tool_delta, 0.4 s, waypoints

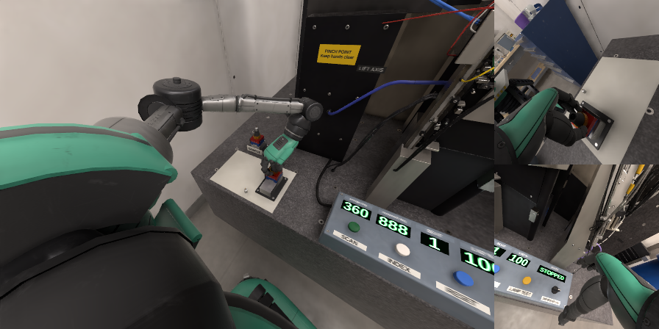R 527 267 -63, 0 100 0, 70 0 71, 96, tips 15 -12 123, 21 106 124, 4 106 125, -13 107 122, -28 104 102. L 43 451 388, 2 100 0, 88 -1 47, 27, tips 17 -25 125, 23 -68 125, 6 -66 126, -10 -43 56, -22 -42 51. Base. Head 45 41. Camera 1258, -9 73 68, 99 12 0

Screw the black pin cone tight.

R500500500 L501500500501501441508t499505500i500495500m500493500r500500503l500502503 B500500500
